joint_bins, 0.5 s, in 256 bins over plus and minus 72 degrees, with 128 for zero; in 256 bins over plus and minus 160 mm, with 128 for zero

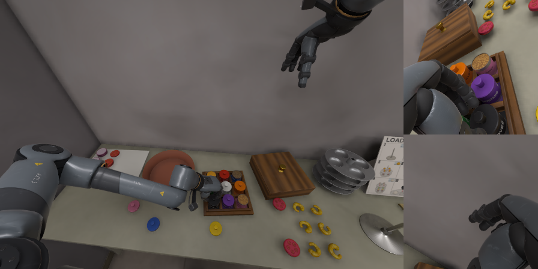R joints 85 70 -40 89 -103 96 -145, 578 -188 578, 0 0 -100, 100 0 0, 96, tips 17 -13 122, 29 106 123, 6 107 125, -18 107 121. L joints 56 58 -96 123 26 -33 46, 419 9 106, -1 -1 -100, -50 87 -1, 28, tips 17 -25 123, 26 -69 125, 6 -69 124, -13 -40 66. Torso joints 813. Base. Camera 133 11 724, 73 10 -67, 14 -99 0

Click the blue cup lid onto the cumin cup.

128 128 128 128 128 128 128 255 128 128 128 128 128 128 128 128 128 128 128 128 96 162 139 149 95 127 149 76 128 128 128 128 128 128 128 128 128 128 128 128 128 128 128 128
